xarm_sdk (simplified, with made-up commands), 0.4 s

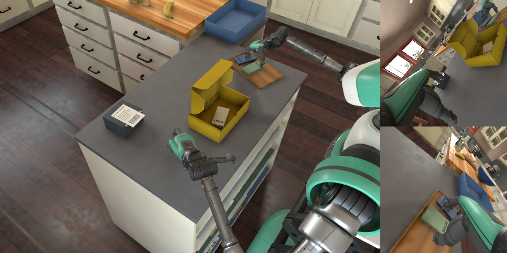R 597 -443 927, -2 -8 -100, 97 -25 0, 65, tips 15 7 125, 23 87 125, 6 87 125, -10 40 66, -22 39 60. L 516 237 1021, 40 -8 -91, -72 59 -37, 92, tips 15 7 124, 24 -100 125, 6 -100 125, -10 -40 66, -21 -40 60. Base. Camera 124 715 1871, 39 -52 -76, -81 -59 0
right.set_servo_cartesian([597.0, -442.9, 926.7, -180.0, 4.8, 75.4])
right.set_gripper_position(576)
right.move_thumb(14.9, 6.9, 124.6)
right.move_index(23.4, 86.8, 125.5)
right.move_middle(6.1, 87.0, 125.0)
right.move_ring(-10.1, 40.1, 66.3)
right.move_little(-21.6, 39.1, 59.7)
left.set_servo_cartesian([516.2, 236.6, 1020.7, -157.8, 10.1, -125.1])
left.set_gripper_position(816)
left.move_thumb(15.0, 7.1, 124.5)
left.move_index(23.6, -100.4, 125.4)
left.move_middle(6.3, -99.8, 125.1)
left.move_ring(-10.0, -40.1, 66.1)
left.move_little(-21.4, -39.6, 59.7)
base.move(0.0, 0.0, 0.0)

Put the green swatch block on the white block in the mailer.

right.set_servo_cartesian([603.3, -453.7, 921.3, -180.0, 4.8, 70.4])
right.move_thumb(15.0, 6.6, 124.6)
right.move_middle(6.1, 86.9, 125.5)
right.move_ring(-10.1, 40.2, 66.8)
right.move_little(-21.4, 39.1, 59.9)
left.set_servo_cartesian([516.1, 236.6, 1020.7, -157.8, 10.1, -125.1])
left.set_gripper_position(814)
left.move_thumb(15.1, 7.0, 124.5)
left.move_index(23.6, -100.3, 125.5)
left.move_middle(6.3, -100.0, 125.1)
left.move_ring(-10.0, -40.1, 66.2)
left.move_little(-21.2, -39.6, 59.8)
base.move(0.1, 0.0, 0.0)
